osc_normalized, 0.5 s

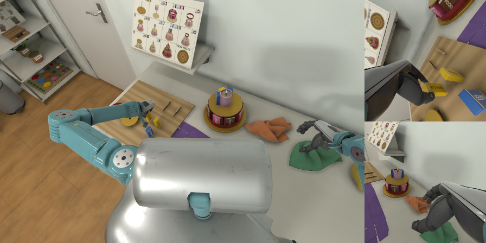R 482 -147 292, -14 40 -90, 94 33 0, 63, tips 15 8 124, 21 85 125, 4 86 125. L 383 561 101, 0 34 -94, -100 2 0, 15, tips 15 -26 124, 15 -67 125, 7 -44 70. Base. Camera -7 -57 990, 41 39 -83, 55 -83 -12

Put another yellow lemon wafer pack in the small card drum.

[0.000, 0.000, 0.000, 0.000, 0.000, 0.000, -0.32, 0.000, 0.000, 0.000, 0.000, 0.000, 0.000, 0.000, 0.000, 0.000, 0.202, -0.339, 0.436, 0.001, -0.004, -0.431, 1.00, 0.000, 0.000, 0.000, 0.000, 0.000, 0.000, 0.001, -0.001, -0.026, 0.000, 0.000, 0.000]
